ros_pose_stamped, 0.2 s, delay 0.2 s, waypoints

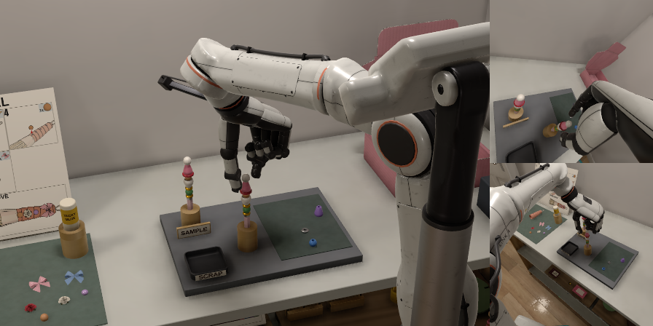R 577 -30 187, -5 8 -100, 33 -94 -9, 25, tips 21 34 177, 22 99 178, 9 62 105, -14 57 94, -30 55 84. Camera -509 717 1016, 70 -48 -52, -58 -82 -3
pose: {position: {x: 0.5767, y: -0.0303, z: 0.1870}, orientation: {x: -0.984, y: -0.168, z: 0.020, w: 0.045}}
gripper: {position: 0.0250}
thumb: {thumb_x: 0.0208, thumb_y: 0.0339, thumb_z: 0.1768}
index: {index_x: 0.0216, index_y: 0.0986, index_z: 0.1780}
middle: {middle_x: 0.0091, middle_y: 0.0618, middle_z: 0.1051}
ring: {ring_x: -0.0143, ring_y: 0.0571, ring_z: 0.0940}
little: {little_x: -0.0302, little_y: 0.0553, little_z: 0.0845}

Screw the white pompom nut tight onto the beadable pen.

pose: {position: {x: 0.5774, y: -0.0290, z: 0.1885}, orientation: {x: -0.933, y: -0.358, z: 0.019, w: 0.039}}
gripper: {position: 0.0252}
thumb: {thumb_x: 0.0210, thumb_y: 0.0340, thumb_z: 0.1768}
index: {index_x: 0.0210, index_y: 0.0987, index_z: 0.1779}
middle: {middle_x: 0.0090, middle_y: 0.0616, middle_z: 0.1051}
ring: {ring_x: -0.0144, ring_y: 0.0566, ring_z: 0.0936}
little: {little_x: -0.0298, little_y: 0.0552, little_z: 0.0845}
